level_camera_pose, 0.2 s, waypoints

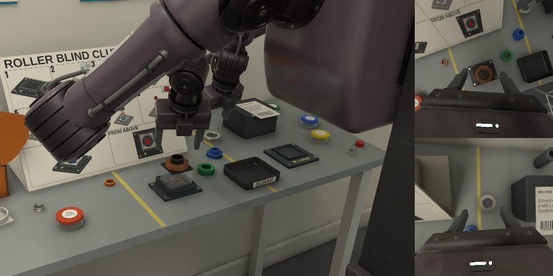R 55 521 1241, -14 92 37, 79 -12 60, 75. L -31 477 984, -9 91 41, 98 1 19, 75. Base. Camera 594, 3 42 91, 100 -7 0
R514630560486592537579488560075 L492619496491591541598501519075 B500500500

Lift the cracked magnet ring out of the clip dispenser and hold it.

R514633567483589543591497542075 L492620496492591542598500518075
